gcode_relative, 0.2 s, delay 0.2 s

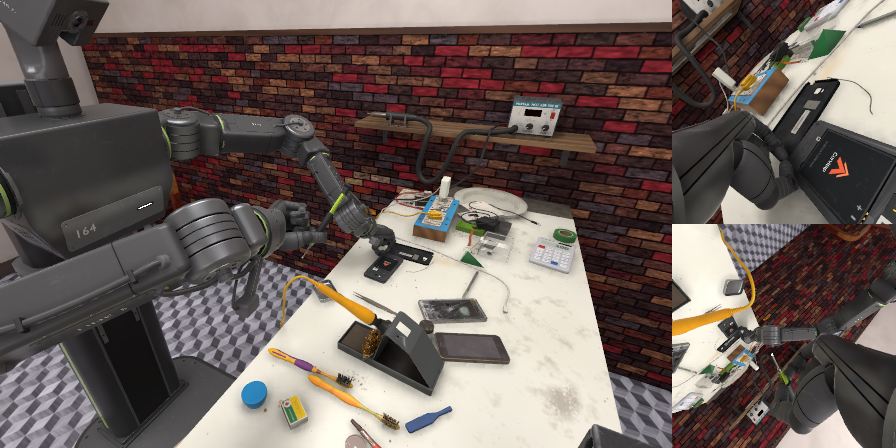R 545 63 301, 62 75 -23, -78 57 -25, 0, tips 15 32 89, 15 52 91, 6 38 53, -8 35 48, -17 33 45. L 509 486 6, 7 15 -99, -43 -89 -16, 0, tips 15 -33 90, 15 -47 92, 5 -38 53, -9 -36 47, -18 -35 42. Camera 762 -319 558, -40 78 -48, 89 46 0

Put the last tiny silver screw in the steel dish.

T1 G91 G1 X0.0 Y0.0 Z0.0 A0.0 B0.0 C0.0 S0.3
T2 G91 G1 X0.0 Y-0.9 Z0.1 A1.9 B-1.2 C0.0 S0.0
T2 M100 (thumb) -0.8 1.5 1.3
T2 M100 (index) -1.0 -2.7 1.9
T2 M100 (middle) 0.0 0.0 2.1
T2 M100 (ring) 0.1 0.2 1.0
T2 M100 (little) -0.3 1.0 2.1
